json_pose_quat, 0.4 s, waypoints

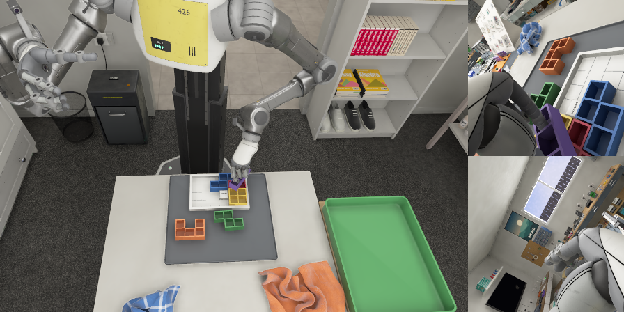R 557 -23 674, -2 99 14, 100 2 -4, 104, tips 9 -10 133, 25 112 135, 7 113 135, -11 113 131. L 290 287 83, 13 16 -98, -96 26 -8, 19, tips 15 -27 134, 16 -75 135, 7 -49 68, -11 -47 60. Base. Camera 976 371 1087, -61 -10 -79, -25 97 6
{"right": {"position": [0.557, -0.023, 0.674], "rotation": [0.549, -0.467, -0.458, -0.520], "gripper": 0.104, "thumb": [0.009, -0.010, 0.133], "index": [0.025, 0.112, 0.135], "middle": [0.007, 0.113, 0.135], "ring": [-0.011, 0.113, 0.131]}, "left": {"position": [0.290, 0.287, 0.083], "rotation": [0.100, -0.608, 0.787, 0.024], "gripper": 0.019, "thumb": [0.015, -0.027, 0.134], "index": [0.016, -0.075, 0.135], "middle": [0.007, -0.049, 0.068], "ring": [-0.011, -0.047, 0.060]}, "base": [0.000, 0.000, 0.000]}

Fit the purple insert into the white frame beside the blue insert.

{"right": {"rotation": [0.549, -0.467, -0.457, -0.521]}, "left": {"position": [0.296, 0.227, 0.082], "rotation": [0.099, -0.417, 0.903, 0.000], "gripper": 0.004, "thumb": [0.015, -0.043, 0.130], "index": [0.018, -0.060, 0.131], "middle": [0.007, -0.048, 0.068]}}
